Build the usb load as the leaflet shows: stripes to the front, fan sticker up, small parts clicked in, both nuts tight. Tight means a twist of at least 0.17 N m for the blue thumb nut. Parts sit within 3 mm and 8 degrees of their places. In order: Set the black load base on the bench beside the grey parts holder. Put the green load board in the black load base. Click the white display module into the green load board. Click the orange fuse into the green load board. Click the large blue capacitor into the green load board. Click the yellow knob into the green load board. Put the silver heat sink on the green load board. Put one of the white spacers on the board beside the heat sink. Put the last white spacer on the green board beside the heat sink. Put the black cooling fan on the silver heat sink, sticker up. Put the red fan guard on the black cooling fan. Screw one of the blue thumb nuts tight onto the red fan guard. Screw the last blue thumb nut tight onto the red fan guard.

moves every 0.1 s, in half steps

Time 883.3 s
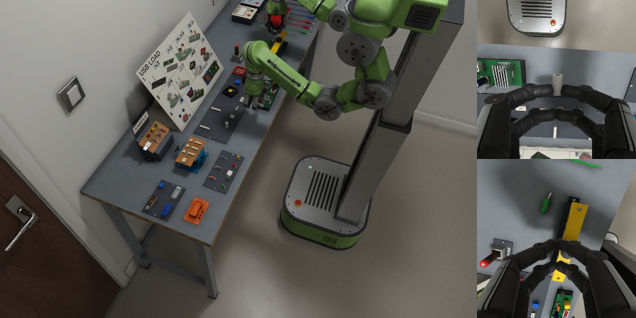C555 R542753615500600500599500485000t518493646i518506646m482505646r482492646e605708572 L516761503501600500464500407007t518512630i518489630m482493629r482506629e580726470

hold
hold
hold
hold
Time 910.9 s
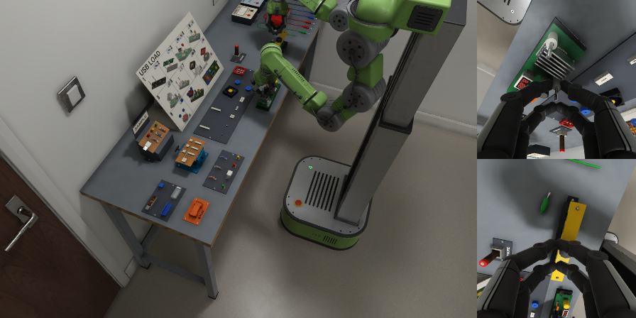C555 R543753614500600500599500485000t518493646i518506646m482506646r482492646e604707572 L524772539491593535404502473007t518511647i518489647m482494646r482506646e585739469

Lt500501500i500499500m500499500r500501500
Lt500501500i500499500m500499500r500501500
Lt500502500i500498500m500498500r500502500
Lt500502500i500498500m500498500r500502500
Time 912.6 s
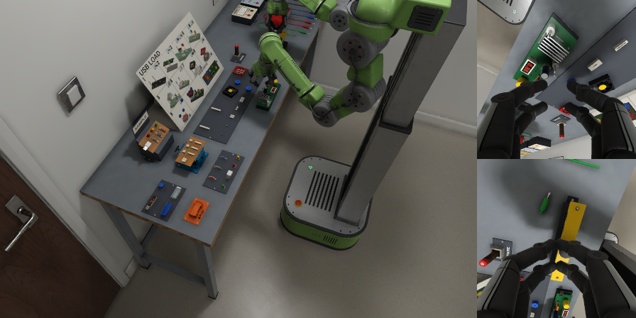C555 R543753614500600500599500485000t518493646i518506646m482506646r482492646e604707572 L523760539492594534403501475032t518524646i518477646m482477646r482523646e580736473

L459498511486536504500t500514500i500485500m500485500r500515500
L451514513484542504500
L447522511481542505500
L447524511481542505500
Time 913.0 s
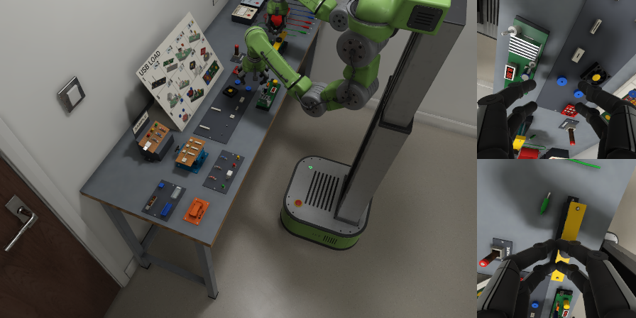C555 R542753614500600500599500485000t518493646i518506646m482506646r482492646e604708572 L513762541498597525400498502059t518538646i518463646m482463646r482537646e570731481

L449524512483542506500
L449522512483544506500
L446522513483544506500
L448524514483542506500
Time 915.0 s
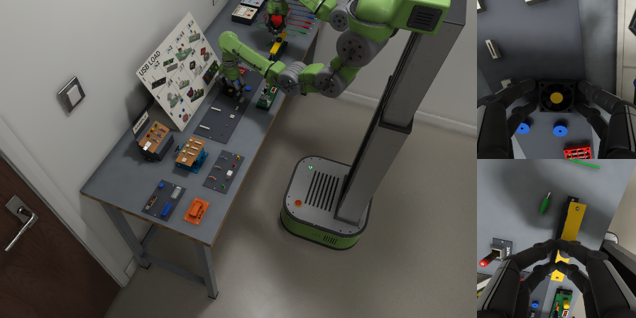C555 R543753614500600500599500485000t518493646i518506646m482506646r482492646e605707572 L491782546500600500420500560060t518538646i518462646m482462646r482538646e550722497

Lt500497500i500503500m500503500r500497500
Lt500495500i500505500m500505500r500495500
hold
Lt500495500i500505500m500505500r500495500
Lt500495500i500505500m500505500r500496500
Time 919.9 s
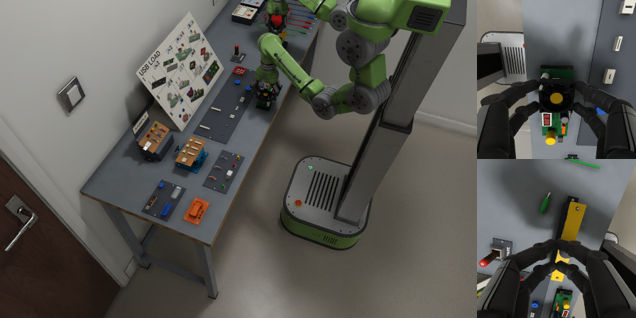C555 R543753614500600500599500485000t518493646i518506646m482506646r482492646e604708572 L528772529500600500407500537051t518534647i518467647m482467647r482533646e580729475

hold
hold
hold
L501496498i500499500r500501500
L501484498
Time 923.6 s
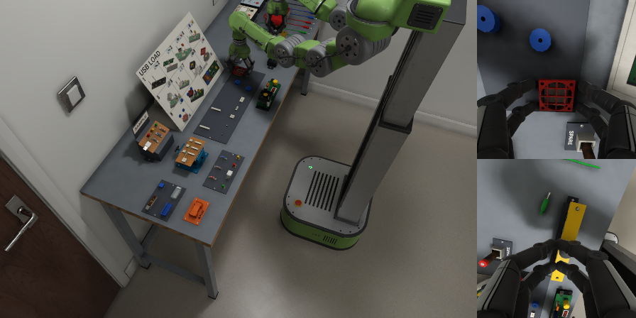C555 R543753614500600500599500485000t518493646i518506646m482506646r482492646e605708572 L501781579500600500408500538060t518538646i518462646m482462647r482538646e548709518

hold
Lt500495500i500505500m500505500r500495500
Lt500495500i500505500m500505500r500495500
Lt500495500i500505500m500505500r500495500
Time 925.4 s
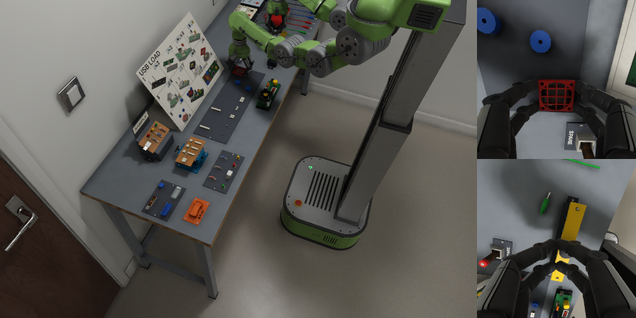C555 R543753614500600500599500485000t518493646i518506646m482505646r482492646e605708572 L501781579500600500408500538046t518531647i518469647m482469647r482531647e548709518

L502468497
L505446491
L511434481
L523440458
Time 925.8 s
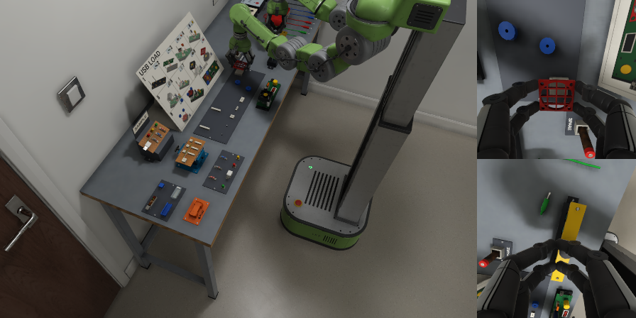C555 R543753615500600500599500485000t518493646i518506646m482505646r482492646e605708572 L502770577500600501408499538046t518531647i518469647m482469647r482531647e550709516

L537458433
L548476414
L552480408
L554484404498498499500
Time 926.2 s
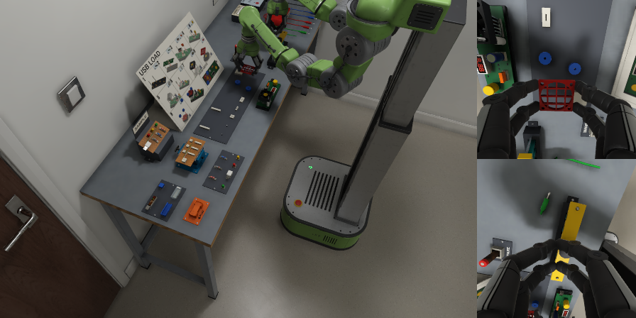C555 R543753614500600500599500485000t518493646i518506646m482505646r482492646e605708572 L511765560499600501408499538046t518531646i518469647m482469647r482531647e558717503

L552484403
L552486403
L553486406
L552486408497498498500
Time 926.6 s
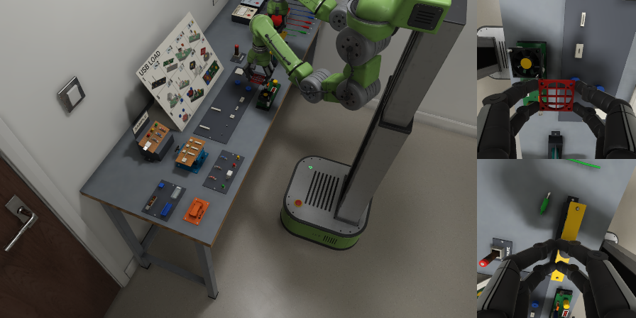C555 R543753614500600500599500485000t518493646i518506646m482505646r482492646e604708572 L521762541499600501407499537046t518531646i518469647m482469647r482531647e570722487

L549486413
L537490433
L524494456
L510498478
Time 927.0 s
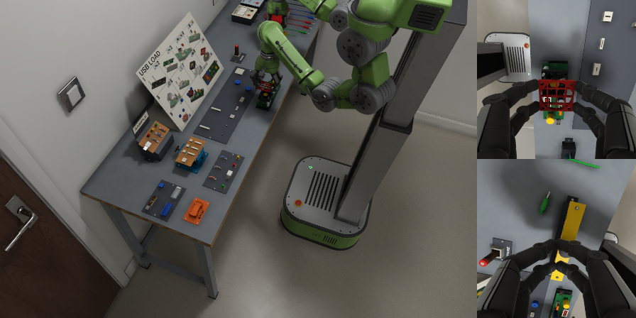C555 R543753614500600500599500485000t518493646i518506646m482505646r482492646e604708572 L528760530499600501407499537046t518531646i518469647m482469647r482531647e578721476

L505500491
hold
hold
hold
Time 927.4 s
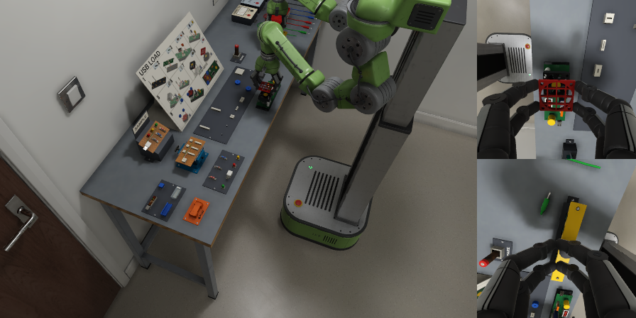C555 R542753614500600500599500485000t518493646i518506646m482505646r482492646e604708572 L528760529500600500407500537046t518531646i518469647m482469647r482531647e579721476

hold
L503514499
L502528501500502500500
L502534501
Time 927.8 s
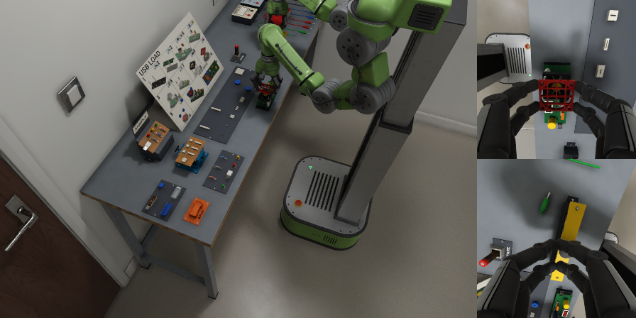C555 R543753614500600500599500485000t518493646i518506646m482505646r482492646e604708572 L528763529500600500407500537046t518531646i518469647m482469647r482531647e579723476

L503530499
L503524499
L503516499
L502508497
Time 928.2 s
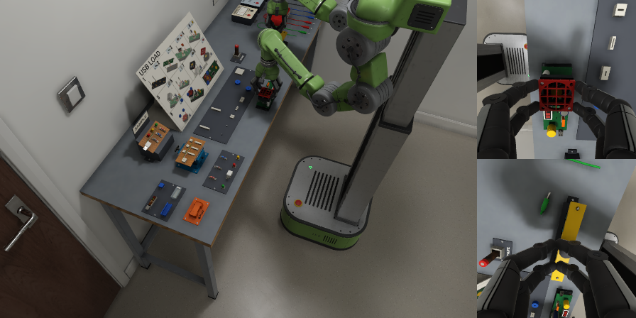C555 R543753614500600500599500485000t518493646i518506646m482505646r482492646e604708572 L528768529500600500407500538046t518531646i518469647m482469647r482531647e580726475

hold
Rm500497499 L501500498
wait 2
Rm500497498 L501502498
L501506498
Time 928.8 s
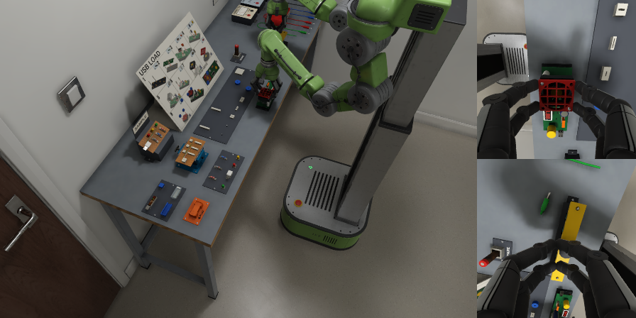C555 R543753614500600500599500485000t518493646i518506646m482506646r482492646e604708572 L528769529500600500407500538046t518531646i518469647m482469647r482531647e580726475

L501508498
L501508498t500497499i500505499m500504499r500496499
Lt500499500i500502500m500502500r500499500
Lt500501500i500499500m500499500r500501500
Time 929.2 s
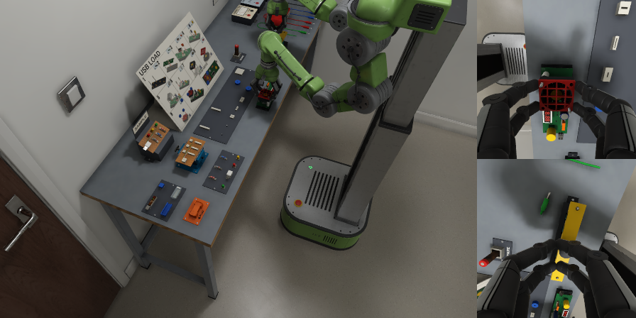C555 R543753614500600500599500485000t518493646i518506646m482506646r482493646e604708572 L528770529500600500407500538047t518531646i518469647m482469647r482531646e580727475

Lt500501500i500498500m500498500r500501500
Rm500496499 Lt500502500i500498500m500498500r500502500
Lt500503500i500497500m500497500r500503500
Lt500504500i500496500m500496500r500504500
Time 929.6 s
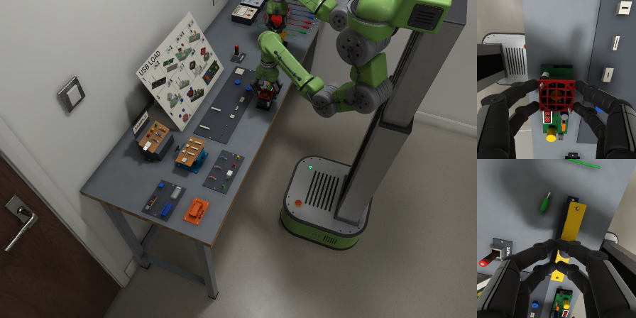C555 R543753614500600500599500485000t518493646i518506646m482506646r482493646e604708572 L528770529500600500407500538051t518534647i518466647m482466647r482534647e580727475

hold
hold
Lt500501500
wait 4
L503500499
hold
hold
hold
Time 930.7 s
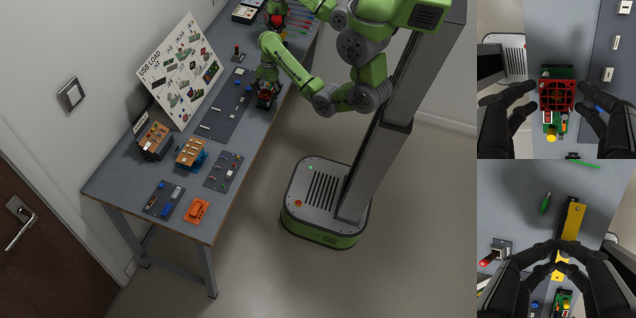C555 R543753614500600500599500485000t518493646i518506646m482505646r482492646e604708572 L528770529500600500407500538057t518537646i518463647m482463647r482536647e580727475

L500482500
L500464500
L498444503
L490436508500496500500t500497500i500503500m500503500r500497500
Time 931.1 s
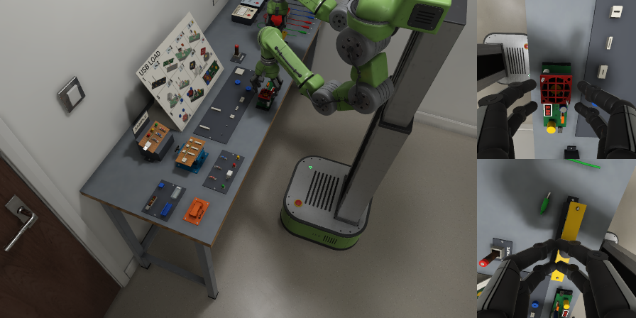C555 R543753614500600500599500485000t518493646i518506646m482505646r482492646e604708572 L528764530500600500407500537058t518537646i518463647m482463647r482536647e579724476

Re499502502 L472456528500470500500t500492500i500509500m500509500r500492500e470458531
L452488546500440500500t500498500i500502500m500502500r500498500e454476547
L436518562500420500500t500495499i500507499m500507499r500493499
L427532573500414500500t500498500i500503500m500503500r500498500
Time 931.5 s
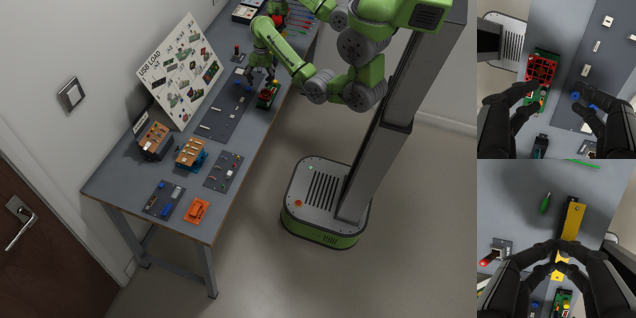C555 R543753614500600500599500485000t518493646i518506646m482505646r482492646e604709572 L520760538500600499400500504048t518532646i518468647m482468647r482532646e570719485

L421534579502410501500t500495500i500505500m500505500r500495500
L422534577502410501500i500504500m500504500r500496500
L424534574501412503500t501500500i500501500m500501500r500499500
L430532568502418504500t500496500i500507499m500507499r500494499
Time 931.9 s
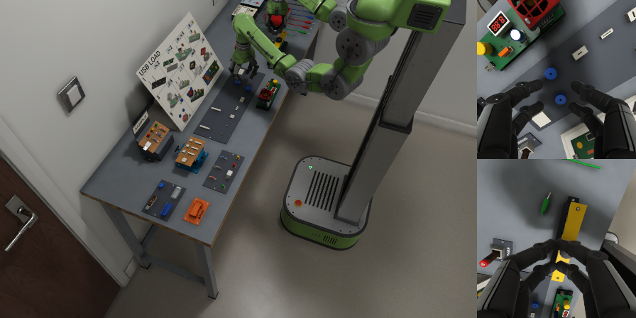C555 R542753615500600500599500485000t518493646i518506646m482505646r482492646e604708572 L503768554501600498417500445038t518528646i518473647m482473647r482527646e556720500

L445524554502434504500t500498500i500502500m500502500r500498500
L464514534503456502500i500504499m500504499r500496499
L484506516503478502500i500499500m500498500r500501500
L495502504
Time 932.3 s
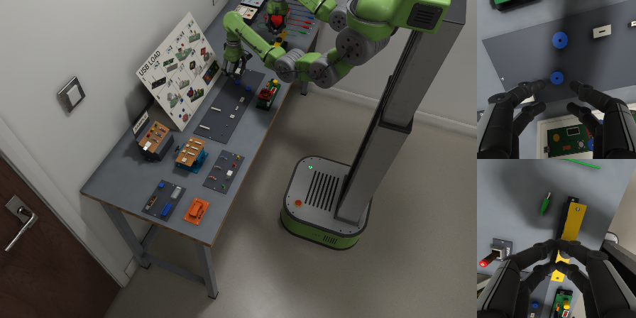C555 R542753615500600500599500485000t518493646i518506646m482505646r482492646e605708572 L495771562501600499440500420033t518525646i518477646m482477646r482524646e548716507

Li500498501r500501501
Lr500501501
L502502497500498500500
L500510496500488500500
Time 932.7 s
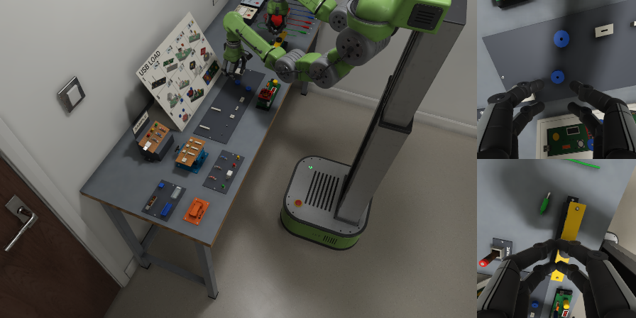C555 R543753614500600500599500485000t518493646i518506646m482505646r482492646e604708572 L495771562500600500440500420035t518525646i518475647m482475646r482525647e549716507

L499522495500478500500
L499532495502476501500
L499536495502482501500
L500534496500490500500
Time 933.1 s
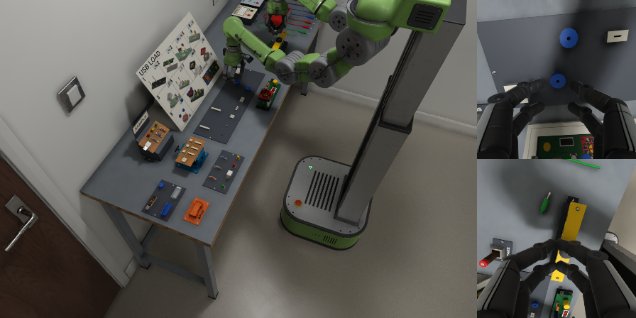C555 R543753614500600500599500485000t518493646i518506646m482505646r482492646e604708572 L494778562500600500453500412035t518525646i518475647m482475646r482526647e549718506

L501526498500496500500
L501514498
hold
hold
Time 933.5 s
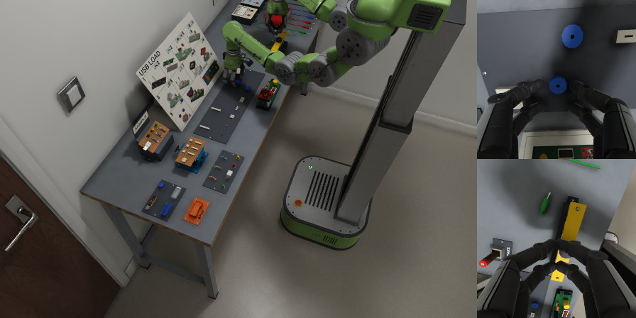C555 R543753614500600500599500485000t518493646i518506646m482505646r482492646e604708572 L494781562500600500454500411035t518525646i518475647m482475646r482526647e549719507

Lt500498501i500503500m500502501r500497500
Lt500496501i500506500m500504501r500495500
Lt500495500m500505500r500495500
Lt500494500i500506500m500506500r500495500
Lt500494500i500506500m500506500r500495500
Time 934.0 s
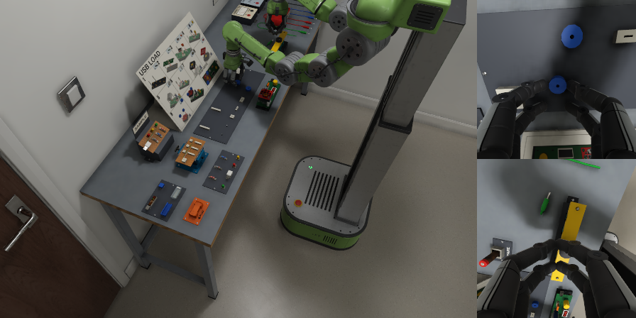C555 R543753614500600500599500485000t518493646i518506646m482505646r482492646e604708572 L494781562500600500454500411024t518520647i518480647m482479647r482520647e549719507

Lt500494500i500506500m500505500r500495500
Lt500499500i500501500m500506500r500495500
Lt500500499m500506500r500495500
Li500501499m500506500r500495500
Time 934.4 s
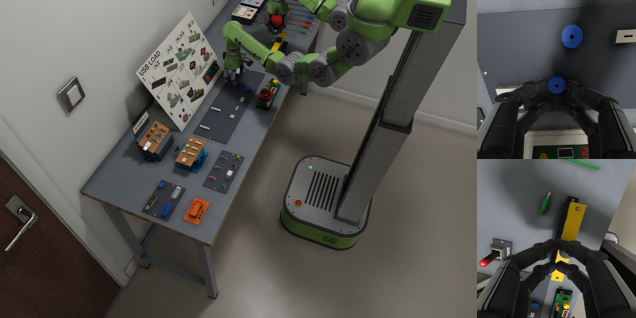C555 R543753614500600500599500485000t518493646i518506646m482505646r482492646e604708572 L494781562500600500454500411021t518519647i518481648m482486647r482515647e549719507

Lm500506500r500495500
Lm500506500r500495500
Lm500506500r500495500
Lm500505500r500494500
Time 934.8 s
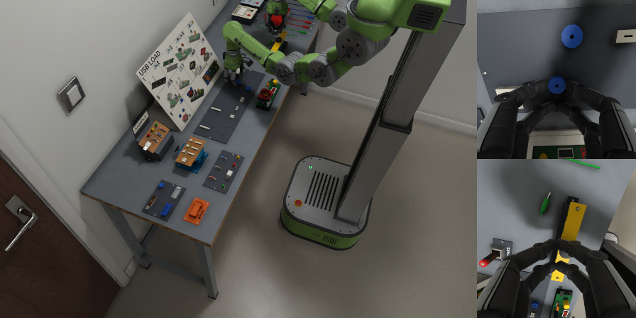C555 R543753614500600500599500485000t518493646i518506646m482505646r482492646e604708572 L494781562500600500454500411022t518519647i518481647m482493647r482509647e549719507

Lt500498500i500504499m500503499r500497499
Lt500493498i500511497m500509496r500492496
Lt500489496i500516494m500515492r500487493
Lt500488495i500518493m500516491r500485492
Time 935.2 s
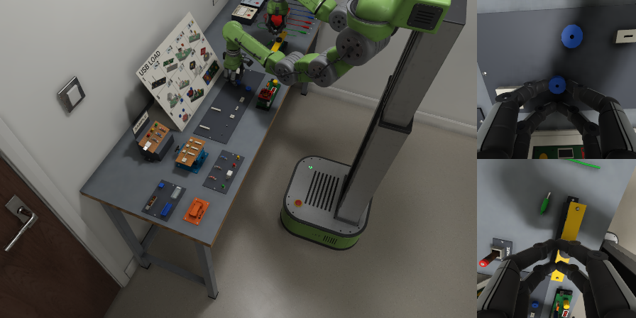C555 R543753614500600500599500485000t518493646i518506646m482505646r482492646e604708572 L494781562500600500454500411019t518518647i518483647m482495647r482507646e549719507

Lt500487495i500518493m500516491r500484492
hold
hold
R495498485497502501500 L502484497
R484500468 L503468495500498500500
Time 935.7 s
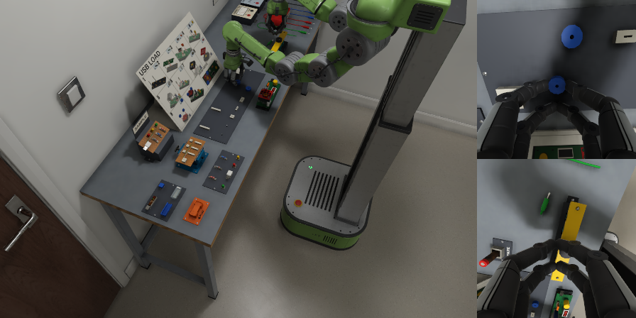C555 R542753614500600499599500484000t518493646i518506646m482505646r482492646e604708572 L494781562500600500454500411018t518517646i518483647m482496646r482506646e549719506

R469500442494504503500 L512448484500494500500
R458500422489508503500 L524438468500488500500
R451498409486510504500 L542444444500478500500
R448500402485510505500 L556458424500468500500
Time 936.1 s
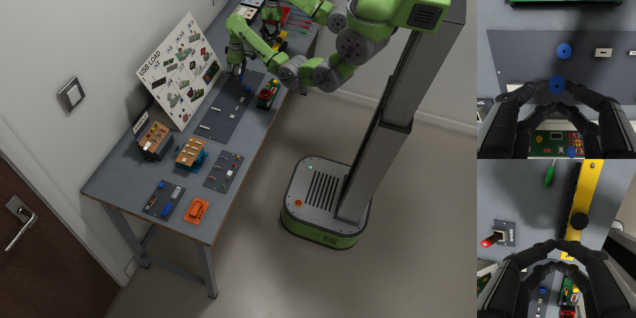C555 R534753600498600493598500480000t518493646i518506646m482505646r482492646e602710570 L499769556499600501462500408018t518517646i518483647m482496646r482506646e553721502

R455500399485510505500 L565468413498462499500
R465500398485510505500 L567468414499462497500
R495502397483510506500 L567470414499462497500
R525504401480512507500 L567470414499462497500
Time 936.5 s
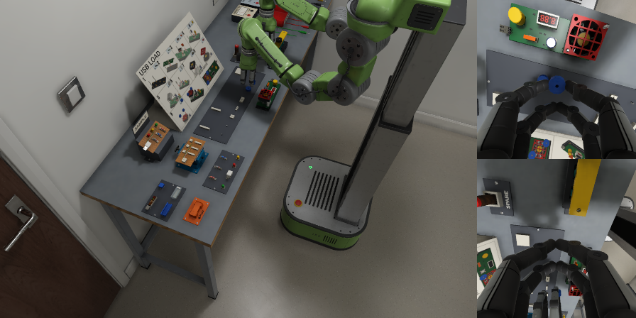C555 R527754579494598483596501473000t518493646i518506646m482505646r482492646e601714566 L511763539499600501487501401018t518517646i518483647m482496646r482506646e565726488

R556504408480512507500 L566470416497462498500
R569506418481512505500 L563472421497466498500
R565520432484510504500e579526477 L548480438497474498500
R550538446486508504500 L530486460498482499500
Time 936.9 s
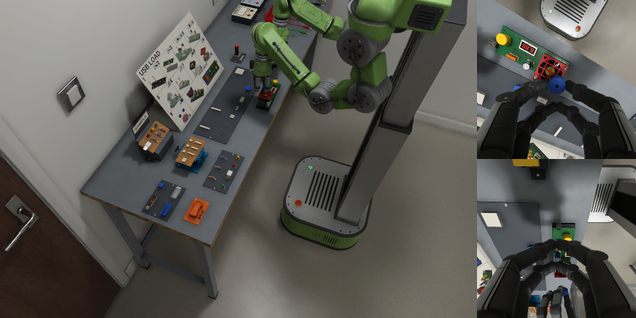C555 R538756562488595472594501465000t518493646i518506646m482505646r482492646e616720560 L523757524499600501510501401018t518517646i518483647m482496646r482506646e577723476

R528554468 L513494482498490499500
R513562486496502500500 Le514468488
R504562498
R502554501
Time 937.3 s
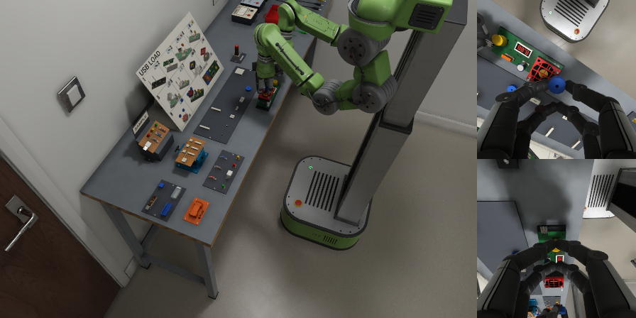C555 R542767557487594468593500463000t518493646i518506646m482505646r482492646e623726558 L525757521500600500515500401018t518517646i518483647m482496646r482506646e579722474

R502538501
R503526499 L504498498
R503518499
R503518499
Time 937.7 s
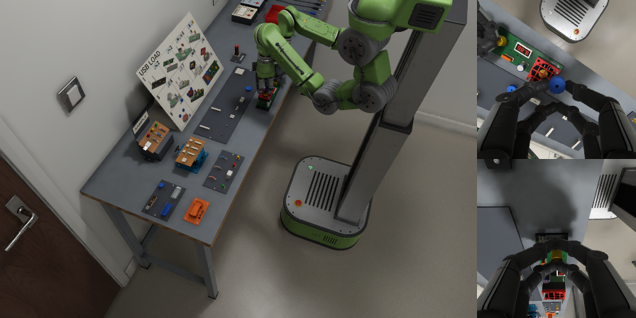C555 R542773557487594468593500463000t518493646i518506646m482505646r482493646e624727558 L525757521500600500514500401018t518517646i518483647m482496646r482506646e579722474

Rr500503499
hold
hold
hold
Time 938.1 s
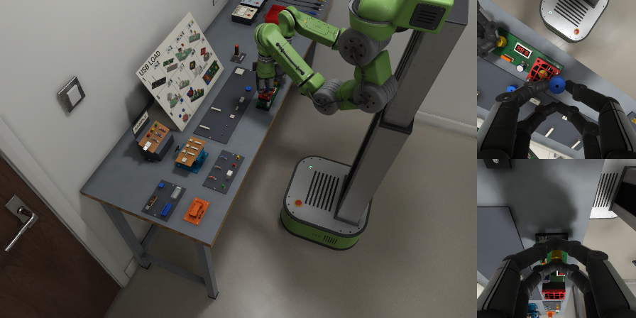C555 R542773557486593467593501463000t518493646i518506646m482506645r482493645e624728558 L525757521500600500514500401018t518517646i518483647m482496646r482506646e579722474

hold
L497500501
hold
hold
hold
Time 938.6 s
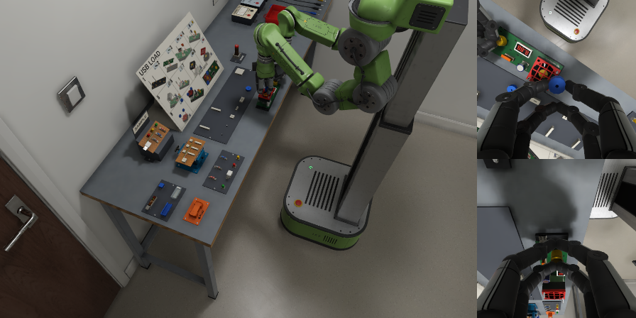C555 R542773557486593467593501463000t518493646i518506646m482506645r482492645e624728558 L525757521500600500514500401018t518517646i518483647m482496646r482506646e579722474

L503512499501500498500
L506522501
L506532501501500498500e509514493
L506534501e510510492
